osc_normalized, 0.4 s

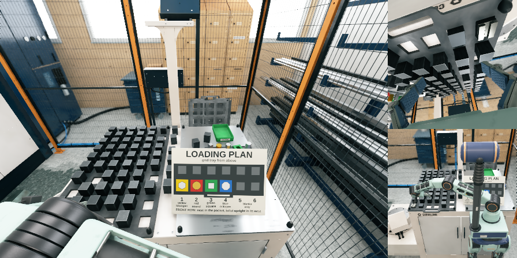R 390 619 115, 64 -8 -76, 5 100 -6, 138. Base. Camera 9 131 708, 84 -4 -54, -5 -100 0

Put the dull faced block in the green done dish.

[-0.185, 0.164, -0.061, 0.060, -0.043, 0.058, -1.00, 0.000, 0.000, 0.000]
